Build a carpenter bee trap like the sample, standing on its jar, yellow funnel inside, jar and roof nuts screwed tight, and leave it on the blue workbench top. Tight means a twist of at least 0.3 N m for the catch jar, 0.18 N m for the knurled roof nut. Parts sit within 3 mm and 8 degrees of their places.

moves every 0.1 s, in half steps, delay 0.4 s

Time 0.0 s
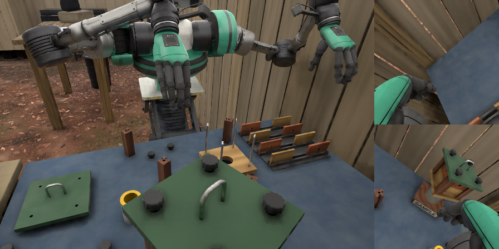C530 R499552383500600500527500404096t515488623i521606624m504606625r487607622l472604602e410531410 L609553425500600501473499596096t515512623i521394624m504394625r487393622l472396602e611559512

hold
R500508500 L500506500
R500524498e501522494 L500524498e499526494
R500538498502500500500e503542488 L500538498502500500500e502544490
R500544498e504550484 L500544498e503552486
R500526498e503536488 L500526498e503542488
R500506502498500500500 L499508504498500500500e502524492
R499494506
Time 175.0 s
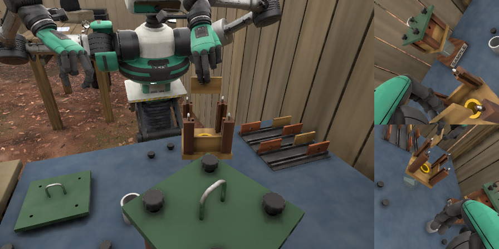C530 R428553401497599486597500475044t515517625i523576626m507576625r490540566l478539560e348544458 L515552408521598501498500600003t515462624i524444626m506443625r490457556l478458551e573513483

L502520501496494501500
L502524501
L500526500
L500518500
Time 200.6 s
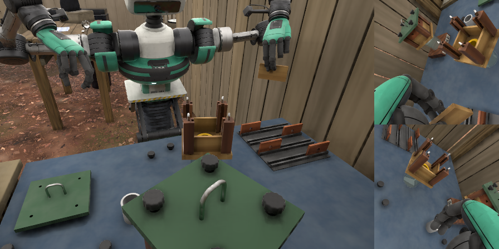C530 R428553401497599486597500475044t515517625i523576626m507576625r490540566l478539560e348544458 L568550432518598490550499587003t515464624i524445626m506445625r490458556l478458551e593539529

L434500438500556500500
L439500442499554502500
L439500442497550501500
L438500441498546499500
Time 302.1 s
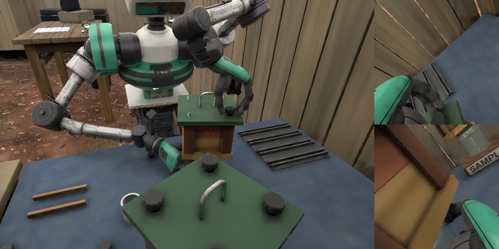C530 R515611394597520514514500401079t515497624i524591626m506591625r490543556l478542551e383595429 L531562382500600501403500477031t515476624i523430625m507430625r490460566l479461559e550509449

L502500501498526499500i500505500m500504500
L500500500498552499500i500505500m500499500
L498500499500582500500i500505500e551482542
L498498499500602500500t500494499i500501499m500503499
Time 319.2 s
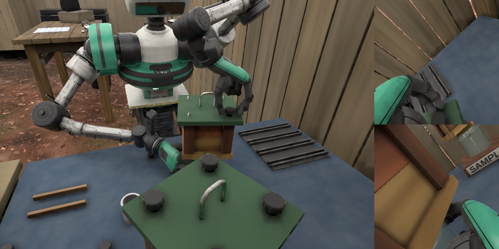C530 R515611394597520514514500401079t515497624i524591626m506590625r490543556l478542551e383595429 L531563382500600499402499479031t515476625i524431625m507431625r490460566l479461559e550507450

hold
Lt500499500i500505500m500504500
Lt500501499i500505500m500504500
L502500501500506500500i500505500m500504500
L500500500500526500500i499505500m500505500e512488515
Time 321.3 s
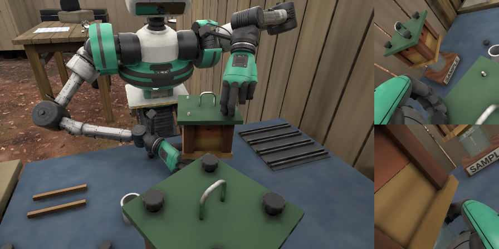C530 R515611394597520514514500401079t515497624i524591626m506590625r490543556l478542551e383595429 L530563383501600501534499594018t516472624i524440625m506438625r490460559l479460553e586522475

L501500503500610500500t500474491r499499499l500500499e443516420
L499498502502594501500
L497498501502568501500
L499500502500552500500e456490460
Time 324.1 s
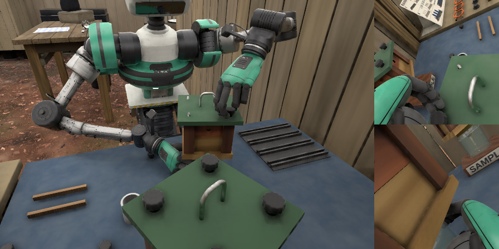C530 R515611394597520514514500401079t515497624i524591626m506590626r490543556l478542551e383595429 L530564383501600501560499580031t515476624i524431625m506430625r490459565l478460558e587527472

L501500496501394498500e438444458
L503500497501394498500
L503496497501396498500e422460444
L503498499501412498500
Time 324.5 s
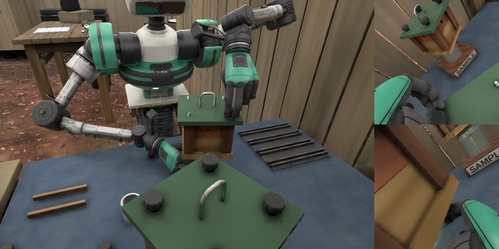C530 R515611394597520514514500401079t515497624i524591626m506590626r490543556l478542551e383595429 L530564383499600501489499599031t515476624i524431625m506430625r490459566l479460559e583516475

L500498500501432498500
L502500501501460498500
hold
hold
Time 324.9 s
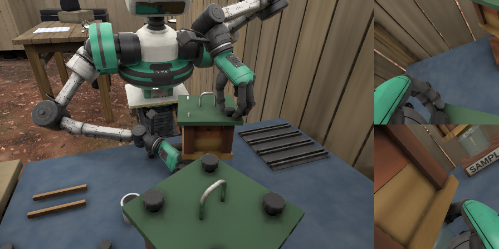C530 R515611394597520514514500401079t515497624i524591626m506590626r490543556l478542551e383595429 L531563382499600500424499565031t515476624i524431625m506430625r490459566l478461559e569506465

hold
Lt500498500i499501500m500502500
Lt500496500i499504500m500505500
Lt500496500
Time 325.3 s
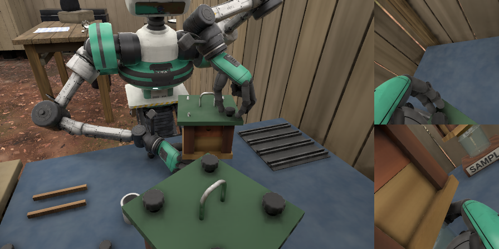C530 R515611394597520514514500401079t515497624i524591626m506590626r490543556l478542551e383595429 L531563382500600500410500544031t515476624i524431625m506430625r490459566l478461559e562504460

Lt500501500i500504500m500505500
Li500504500m500505500
L500498500500504500500i500504500m500505500
L499498502500522500500i500504500m500501500
L499500502500544500500i500504500e529500527
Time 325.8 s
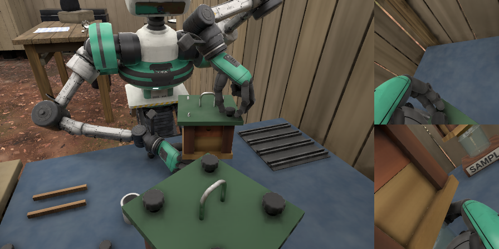C530 R515611394597520514514500401079t515497624i524591626m506590626r490543556l478542551e383595429 L531563382500600500410500545025t515474624i523434625m506434625r490459566l478461559e562504460

L499500502500554500500t500498500i500499500m500502499
L497500501500556500500t501488497i499504498m500507497r500500499l501500499
L497500501500556500500t502478494i498510496m500511495r500500497l501500497
L497500501500556500500
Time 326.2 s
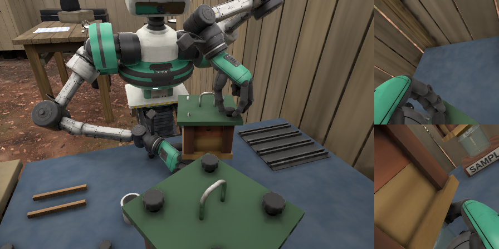C530 R515611394597520514514500401079t515497624i524591626m506590626r490543556l478542551e383595429 L531563382500600500414500550023t515476624i523438625m506438626r490459566l478461559e564505461

L497498501497558501500t501482495r500500497l501500497e538520532
Rt500535499m500483498 L499500502497558501500t500483495i499510497r500500497l501499498
L499500502500556500500t500481495l501499498
L499500502500556500500t500483495r500500497l500500498
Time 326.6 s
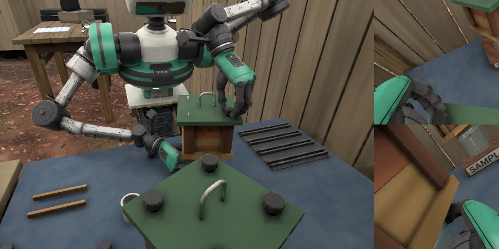C530 R515611394597521514514500401079t515497624i524591626m506590626r490543556l478542551e383595429 L531563382500600501441500581020t516473624i523438625m506439625r490459565l479461558e572507467

L497500501500556500500l500500498
L497500501500556500500r500499497l500500498
L499500502500556500500t500480494i498511497m499511496l500499498e518524510
L499500502500556500500t500477492i498512496m499512495r500499498
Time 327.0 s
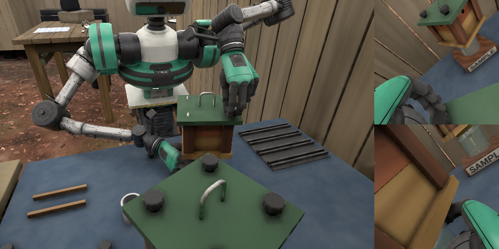C530 R515611394597521514514500401079t515497624i524591626m506590626r490543556l478542551e383595429 L531563382500600500479500598019t516472624i524438625m506439625r490459561l479460555e580512473

L499500502500556500500t500480494m500510496r499499498
L499500502499558502500t500478493m500511495l500499499
L499500502500558500500t500480494m500510496r500499499
L501502503498556499500t499481494i499510497m500509496r500499499
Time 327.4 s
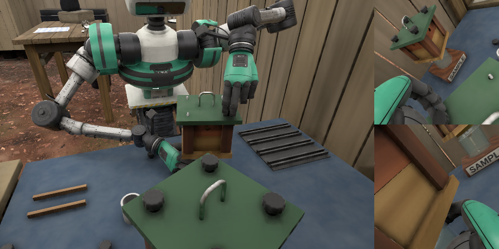C530 R515611394597520514514500401079t515497624i524591626m506590626r490543556l478542551e383595429 L530563382501600501521499598019t516472624i524438625m506439625r490459558l479460552e585519475

L499502502500556500500t499479493i499512496m500510496e495520477
L499502502500558500500t498476492i498513496m499511495
Rt502535499 L499502502500558500500t498475491i498514495m499512495
L501502503500558500500
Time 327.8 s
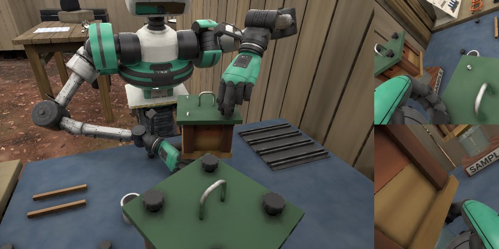C530 R515611395597520514514500401079t514497624i524591626m506590626r490543556l478542551e383595429 L530563383500600500559499581018t517472624i523438625m506440625r490458556l478459551e587525474

L499502502501558498500t497475491
L499502502501556498500e474502464
L499500504500542500500
L499500502500528500500t494475491m501510495
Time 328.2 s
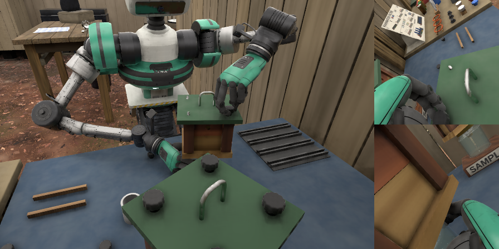C530 R515611395597520514514500401079t514497624i524591626m506590626r490543556l478542551e383595429 L530563383500600500586500550018t518472624i524438625m505441625r490457556l478458551e585530468

L501502503501522498500
R500500500500500500500 L501500503500498500500
Rt503536499 Lt491475490m500509495
hold
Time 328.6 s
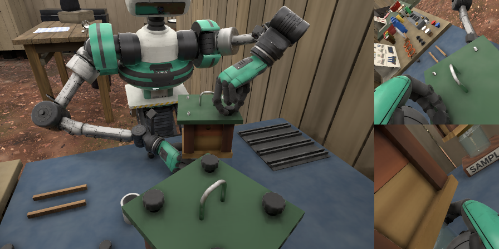C530 R515611395597520514514500401079t515497624i524590626m506590626r490543556l478542551e383595429 L530563383500600500599500515017t520472624i524438625m505442625r490457556l478458551e581531461

L500500500
hold
L500500500500498500500t496481494i498511496m500508496
L501498503500488500500t497492498i499504499m500503499
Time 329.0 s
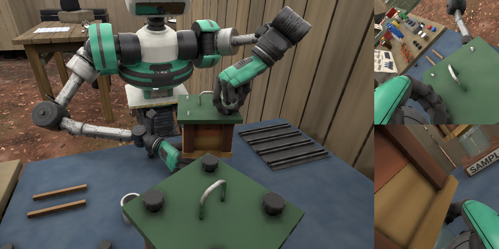C530 R515611395597520514514499401079t515497624i524590626m506590626r490543556l478542551e383595429 L530563383499600500599501512017t520472624i525438625m506441625r490457556l478458551e580532460

L501498503501476498500t500501500i500499500m500499500
L501500503501474498500t500501500i500499500m500499500
L499500502500478500500t500501500i500498500m500498500
L500498500500484500500t500501500i500498500m500498500
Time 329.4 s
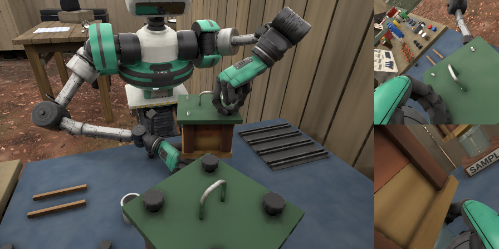C530 R515611395597520514514499401079t515496624i524590626m506590626r490543556l478542551e383595429 L530563383499600500599501513017t520472624i525438625m506441625r490457556l478458551e580532460

Lt500504500i500494500m500494500r500500501l500500501
Lt498509500i499490500m500486500r500500503l500501504
Lt497507500m500487499r500501503l500501503
Lt497502500m500493500r500502506l501502505
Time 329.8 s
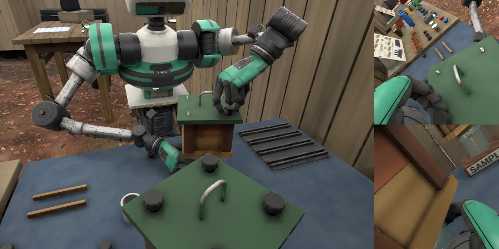C530 R515611395597520514514499401079t515497624i524591626m506590626r490543556l478542551e383595429 L530563383499600500596501528022t519475624i525436625m506439625r490457556l478458551e583531463

Lm500499500r500501504l500500503
L499498502r500500504l500500503
L499478502t499500500m500501500r500500502l500500502e497486501
L500454500r500500502e491476501
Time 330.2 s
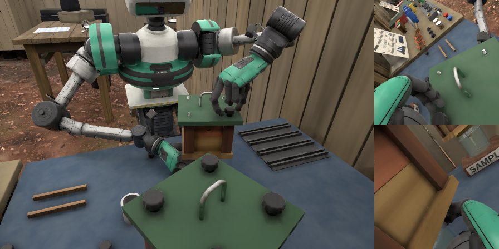C530 R515611394597521514514499401079t515497624i524591626m506590626r490543556l478542551e383595429 L530563383499600500595501532040t518482624i524427626m506426625r490458559l478459554e583531464

R499498502 L500446500r500500502
L499452502l501500501
L499470502r500501501
Lr500501501
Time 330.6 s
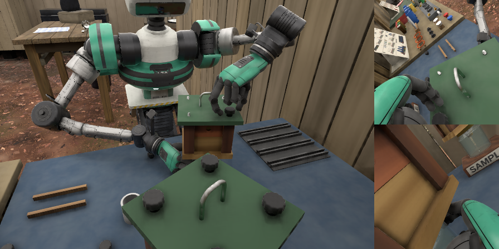C530 R515611394597520514514499401079t515497624i524591626m506590626r490543556l478542551e383595429 L530562383499600500595501532040t516481624i524426626m506425625r490459564l478460558e583530464

Ll500501501
hold
hold
L497498501
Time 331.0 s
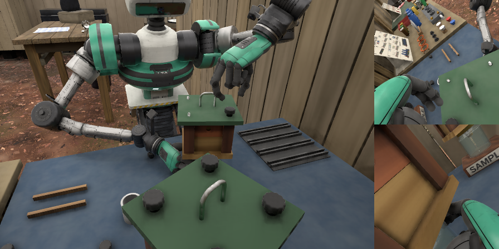C530 R515611394597520514514499401079t515497624i524591626m506590626r490543556l478542551e383595429 L530552383499600500595501532040t515481624i524426626m506425625r490459565l479460559e581526464

L492494504503498499500
L483490507506494496500
L473488512508488494500
L465484516513484494500
L459480520516480491500e484484490
L452476524516476489500e481482487
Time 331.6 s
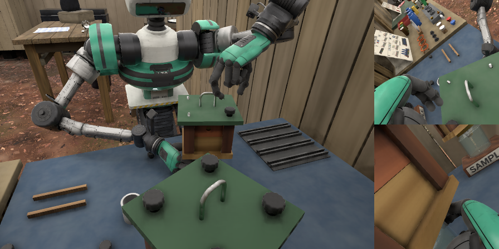C530 R515611394597521514514499401079t515497624i524591626m506590626r490543556l478542551e383595429 L529551384500600501594500533040t515481624i524426626m506425625r490460566l479461560e581526463

L445476526515470486500e477478486
L439472530516466484500e473472487
L436474533514462484500e470470488
L434474533510456482500e468468489
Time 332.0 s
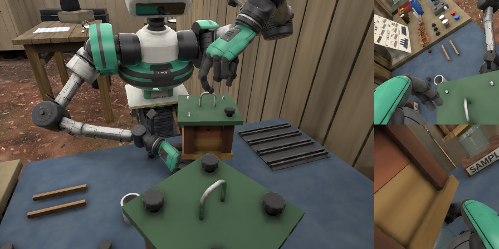C530 R515611394597520514514499401079t515497624i524591626m506590626r490543556l478542551e383595429 L522548388506599511589490544040t515481624i524426626m506426625r490460566l479461560e578522462

L434478533508452484500e465466490
L434476535503450484500e463464492
L434478535498448487500e462466494
L436480533494446487500e461468496
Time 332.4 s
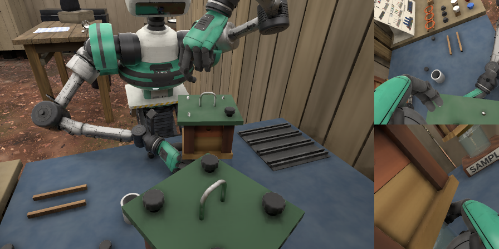C530 R515611395597520514514499401079t515497624i524591626m506590626r490543556l478542551e383595429 L509542394513596524572475564040t515481624i524426626m506426625r490460566l479461560e573517459

L439484530489446490500e460468495
L442486527484448492500e461468497
L447488526480450496500e462470500
L450490523480454497500e462474500
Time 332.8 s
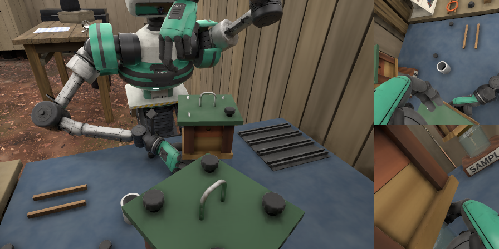C530 R515611395597520514514499401079t515497624i524591626m506590626r490543556l478542551e383595429 L495538402513595529540468586040t515481624i524426626m506426625r490460566l479461560e565509458

L455490521478458501500e464478501
L461490516478464503500e470480502
L469494517480468504500e473482504
L474492514484474505500e476484502
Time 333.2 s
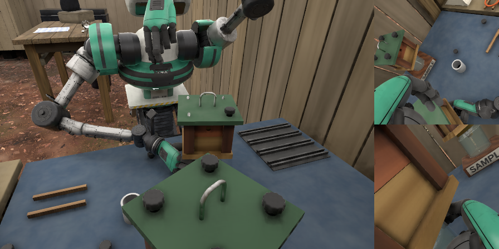C530 R515611395597520514514499401079t515497624i524591626m506590626r490543556l478542551e383595429 L483535407508597521503479598040t515481624i524426626m506426625r490460566l479461560e557503457

L479496512486480504500e480490502
L485496508489486503500e485492501
L491498503493492502500
hold
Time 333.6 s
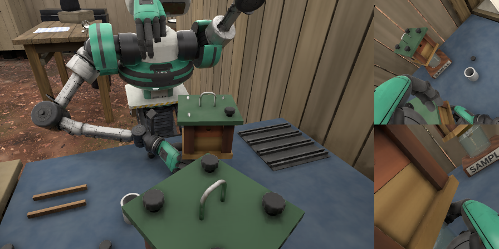C530 R515611395597520514514499401079t515497624i524591626m506590626r490543556l478542551e383595429 L475533410502600507478494597040t515481624i524426626m506426625r490460566l479461560e550498458

L499500502
L499500502500500500500
hold
Rt502532500i499484500m500485498
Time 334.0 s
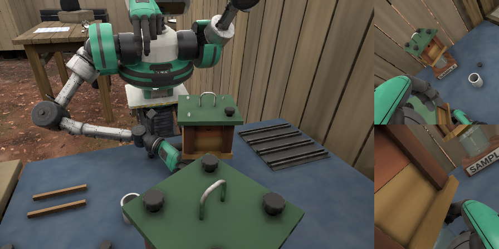C530 R515611395597520514514499401079t515497624i524591626m506590626r490543556l478542551e383595429 L472533411500600500469500595040t515481624i524426626m506426625r490460566l479461560e547496458

Rt501514501i500493500m500493499
Rt500499500i500501500m500500501
Rt500499500i500501500m500501500
Rt500499500i500501500m500501500
Rt500499500i500502500m500502499
Rt500497500i500504500m500504500
Rt500494499i500510499m500514500r500500503l500499502
Ri500510499r500499503l501498505
Rr500498507l500499504
Rr500499503
Ri500501500r500500502l500500502
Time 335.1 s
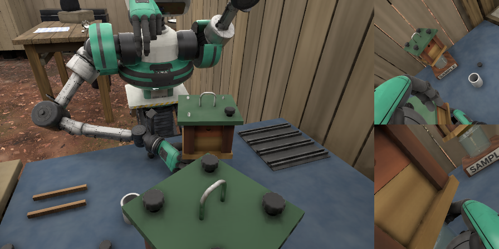C530 R515611395597520514514499401089t515492624i524596626m506595626r490543556l478542551e383595429 L472533411500600500469500595040t515481624i524426626m506426625r490460566l479461560e546496458

Rr500500502
Rr500500503
Rl500500502
Rr500500502
hold
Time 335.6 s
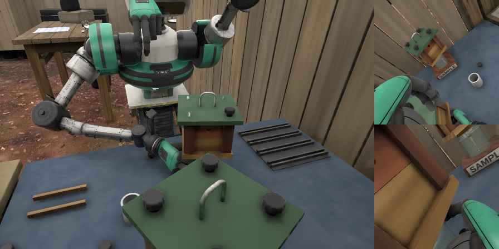C530 R515611395597520514514499401096t515488623i524605625m506607626r490541562l478540556e383595429 L472533411500600500469500595040t515481624i524426626m506426625r490460566l479461560e546496458

Rr500499501l501500501
Rr500499501
hold
Rl500499501
Rt500501500i500498500m500499499 L502498501
R482500498t500506502i500493501m500493500 L517498506500506500500
R456500494t500511501i500489500m500488500 L542500514501514498500
R434498490t500515501m500488500 L566500524501520498500
R422496488i500496498m500488500 L583498530499526496500
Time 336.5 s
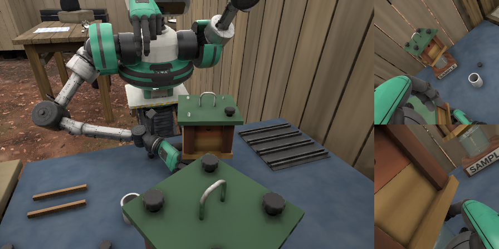C530 R515611395597520514514499401096t515488623i524604625m506607626r490540566l479539560e383595429 L472533411500600500469500595040t515481624i524426626m506426625r490460566l479461560e546496458

R415488488t500510500i500494499m500488500 L593498531500530494500e598538548
R411476487t500511500i500489500m500488500 L597498532502532494500e597544558
R422472495496490505500t500511500i500488500m500488500 L596500534501532496500e593552563
R442474504490478511500t500508500i500494500m501495500 L596498534499532496500
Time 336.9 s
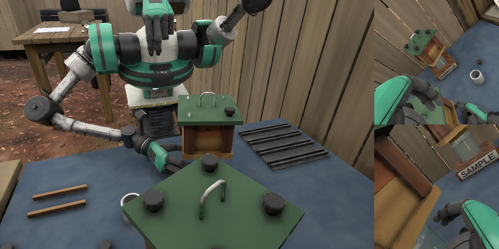C530 R505611393597521514514500401076t515502625i523592626m506594625r490540566l478539560e376592432 L482533415501600500480500598040t515481624i524426626m506426625r490460566l479461560e556499461

R466480508485468518500t500502500i500495500m501496500 L597500532500532494500
R481488506482458523500t500502500 L599502533502530494500
R488492504480454527500t500504499i500497500m500496499r500500499l501500499 L597506531502530494500
R491494508480454529500t500499500i500499500m500499500r500501500l501500500 L595514532500530494500
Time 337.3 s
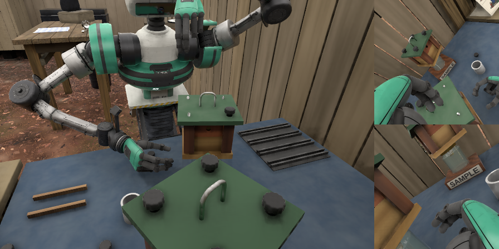C530 R487607392595524518519498402050t515514625i523580625m506579625r490540566l478539560e362581440 L503533421504600499504501600040t515481624i524426626m506426625r490460566l479461560e577509472

R492494510477454530500t501500500 L592524533499530496500
R493496515477452530500t500499500m500501500 L590532532499530496500
R495496515479452531500 L589542530497530495500
R495498515480454529500 L585548529497528495500
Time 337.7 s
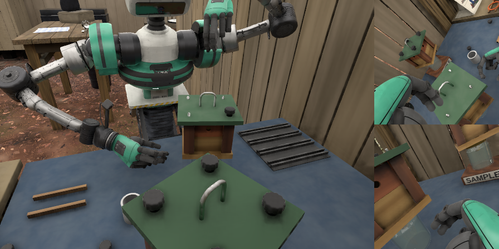C530 R482605394580544540548492413043t515518624i523577625m507575625r490540566l479539560e359568435 L524534428508600498527500596040t515481624i524426626m506426625r490460566l479461560e592523488

R494498517477454526500 L582548527499526496500
R496496520475454523500 L578546526499524496500
R496498520472454516500 L564540522499520497500
R493498521466452506500 L549530517499516497500e490520543
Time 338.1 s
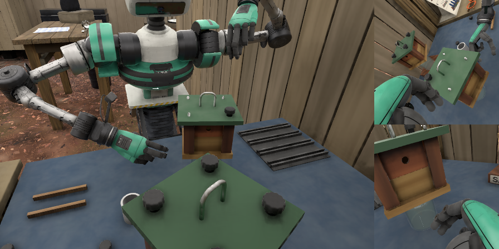C530 R480606398551566555576494436044t515517624i523576625m507576625r490541566l479539560e363565429 L544542434509599494547501588040t515481624i524426626m506426625r490460566l479461560e598537509

R490498522464452501500 L528518510499510497500e494514519
R492498523465454499500 L509506503501504498500
R492498523465454499500
R492500525464454501500
